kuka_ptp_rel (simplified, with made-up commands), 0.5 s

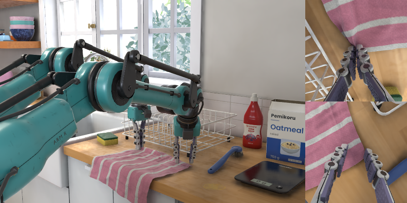R joints -34 72 103 13 69 -33, 703 339 953, 17 36 -92, 90 -43 0, 36. L joints 34 68 106 0 90 -111, 649 595 935, 0 0 -100, -98 -22 0, 2. Torso joints 204. Camera 88 -651 1350, 44 88 -17, 90 -45 0

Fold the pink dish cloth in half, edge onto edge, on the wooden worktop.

R: PTP_REL {A1 -0.13, A2 1.03, A3 0.57, A4 -0.50, A5 0.22, A6 0.13}
L: PTP_REL {A1 -0.81, A2 -0.94, A3 0.44, A4 -0.02, A5 0.00, A6 0.81}
L: GRIP(0.0)
